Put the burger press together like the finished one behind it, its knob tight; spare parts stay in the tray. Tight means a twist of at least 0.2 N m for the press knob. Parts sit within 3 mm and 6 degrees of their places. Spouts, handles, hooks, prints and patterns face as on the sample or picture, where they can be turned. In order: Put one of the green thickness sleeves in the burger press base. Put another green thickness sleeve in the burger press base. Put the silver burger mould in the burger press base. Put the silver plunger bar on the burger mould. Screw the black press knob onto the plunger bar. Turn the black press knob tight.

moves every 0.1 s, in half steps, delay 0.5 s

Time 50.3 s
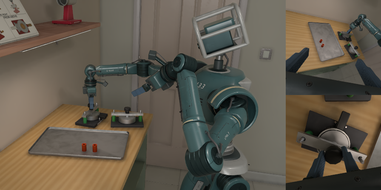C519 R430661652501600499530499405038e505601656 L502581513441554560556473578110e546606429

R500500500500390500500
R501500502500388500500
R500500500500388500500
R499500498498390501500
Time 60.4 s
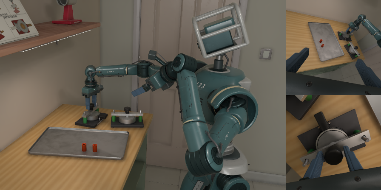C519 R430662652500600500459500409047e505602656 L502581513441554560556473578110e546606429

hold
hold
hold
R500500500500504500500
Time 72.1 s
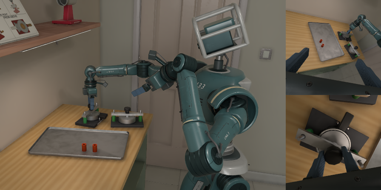C519 R430663652501600499535499406038e505602656 L502581513441554560556473578110e546606429

R500500500500442500500
R500500500500414500500
R500500500500396500500
R500500500500388500500
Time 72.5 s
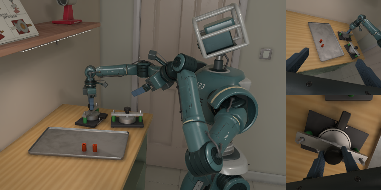C519 R430663652501600499531499405038e505602656 L502581513441554560556473578110e546606429

R500500500500388500500
R500500500500388500500
R500500500500386500500
R500500500500386500500e503492500
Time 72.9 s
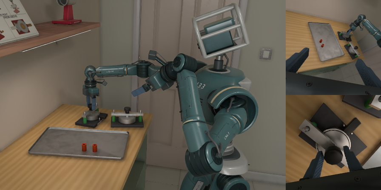C519 R430663652501600499571499429047e505602656 L502581513441554560556473578110e546606429

R500500500498386501500
R500500500498388501500
R501500502500388500500
R500500500500386500500
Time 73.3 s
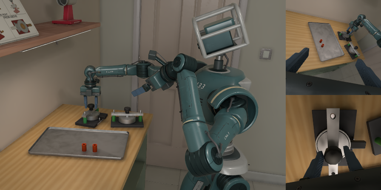C519 R430663652502600500600499504047e504602655 L502581513441554560556473578110e546606429

R500500500500386500500
R500500500500386500500
R500500500500388500500
R500500500500386500500
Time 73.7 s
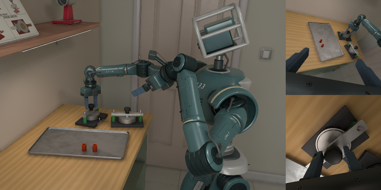C519 R430663652501600500564499576047e504601655 L502581513441554560556473578110e546606429

R500500500500390500500
R500500500500406500500
R500500500500426500500
R500500500500458500500
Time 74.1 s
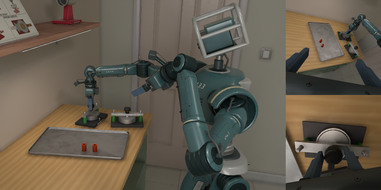C519 R430663652501600500487500599047e504602655 L502581513441554560556473578110e546606429

hold
R500500500500498500500
hold
hold
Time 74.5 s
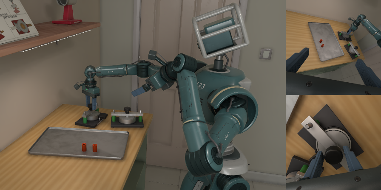C519 R430663652501600501424500565047e504602656 L502581513441554560556473578110e546606429

R500500500500500500489
hold
hold
hold
R500502500500506500500
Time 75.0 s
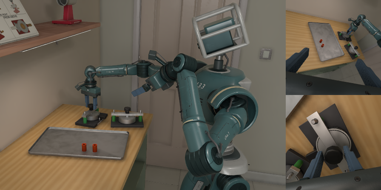C519 R430663652501600501416500554047e505602656 L502581513441554560556473578110e546606429

R500502500500530500500
R500502500500556500500
R500502500500578500500
R500502500500594500500
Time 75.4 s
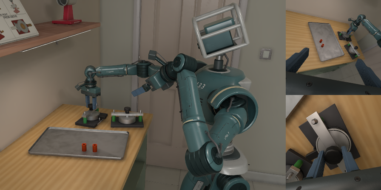C519 R430663652501600501416500554038e505602656 L502581513441554560556473578110e546606429

R500502500500600500500
R500502500500600500500
R500502500500600500500
R500502500500596500500e497494500
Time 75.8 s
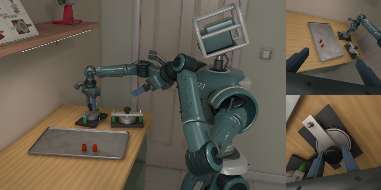C519 R430663652501600501429500571038e504602656 L502581513441554560556473578110e546606429

R500500500500500500500
hold
R500500500500480500497
hold
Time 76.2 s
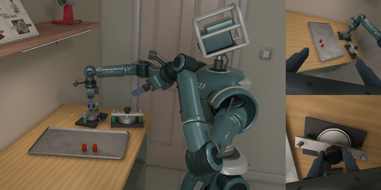C519 R430663652501600500492500600038e504602655 L502581513441554560556473578110e546606429

hold
R500500500500504500494
R500500500500516500500
R500500500500532500500
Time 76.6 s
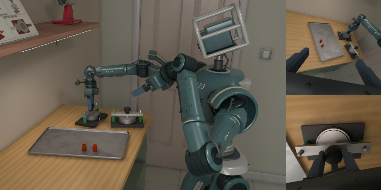C519 R430663652501600500510500600038e504601655 L502581513441554560556473578110e546606429

R500500500500540500500
R500500500500538500500
R500500500500524500500
hold
hold
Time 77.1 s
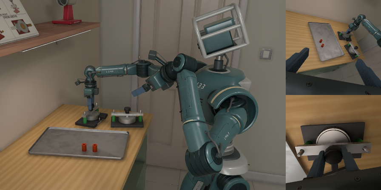C519 R430663652501600500514500599037e504601655 L502581513441554560556473578110e546606429

hold
R498500501500510500522
hold
hold
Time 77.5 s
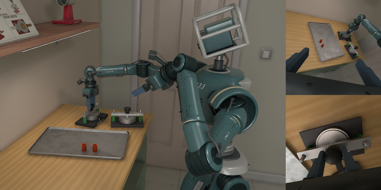C519 R430663652501600500534500594037e504602655 L502581513441554560556473578110e546606429

hold
R500498500
R500486500
R500472500501500502500
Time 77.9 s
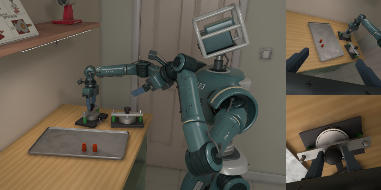C519 R430663652501600500537500593052e504602655 L502581513441554560556473578110e546606429

R498458501503500510500
R498452501507500520500
R508448497510500527500
R521450492511500532500
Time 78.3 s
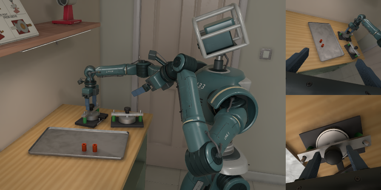C519 R430662652501600500538499592059e504602655 L502581513441554560556473578110e546606429

R535460490509500533500
R542472487508500531500
R543480484508500529500
R540484484509500526500
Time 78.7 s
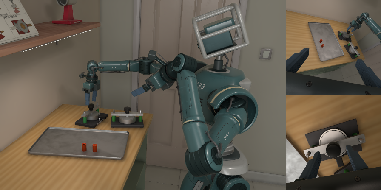C519 R430654652492600504538500592059e508598660 L502581513441554560556473578110e546606429

R531488488506498518500
R521492492504498512500
hold
hold
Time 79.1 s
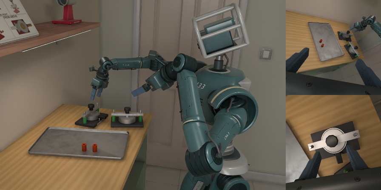C519 R437646650468594510538503592059e522596673 L502581513441554560556473578110e546606429

R500502500
hold
hold
hold
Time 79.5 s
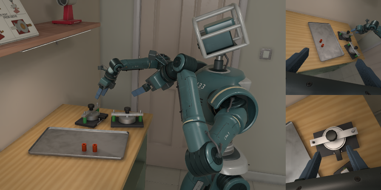C519 R443643648456589514537504593059e532597678 L502581513441554560556473578110e546606429

hold
hold
hold
hold
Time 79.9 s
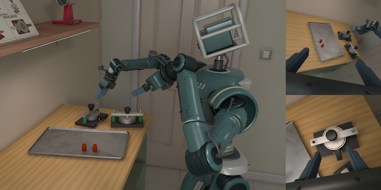C519 R443643647456589514537504593059e532597679 L502581513441554560556473578110e546606429

hold
hold
hold
hold
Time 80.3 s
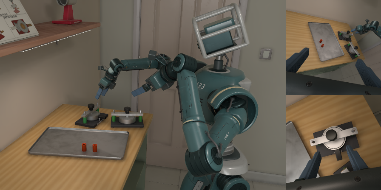C519 R443643647456589514537504593059e532597679 L502581513441554560556473578110e546606429

done
